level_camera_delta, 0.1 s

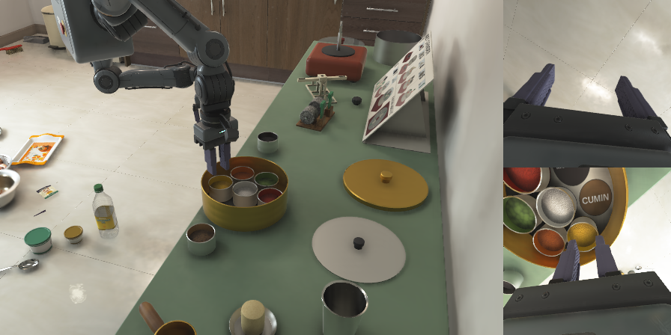R -82 573 849, 0 100 0, -79 0 -61, 27. L -167 816 1533, 12 99 -11, -99 12 -6, 94. Base. Camera 1352, 0 56 83, 100 0 0

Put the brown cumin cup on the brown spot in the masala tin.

R494499460500504500485 L500500500 B500500500
